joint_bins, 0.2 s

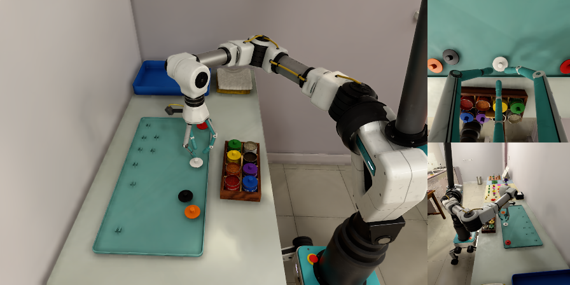R joints 110 55 -86 101 -85 98 -13, 558 -219 76, -1 1 -100, -51 -86 0, 31, tips 0 -22 199, 19 11 199, -18 11 199. Torso joints 168. Base. Camera 482 488 753, 2 -74 -67, -100 -3 0

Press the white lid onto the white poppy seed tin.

126 128 124 128 126 123 127 45 128 128 128 128 128 128 128 128 128 128 128 128 128
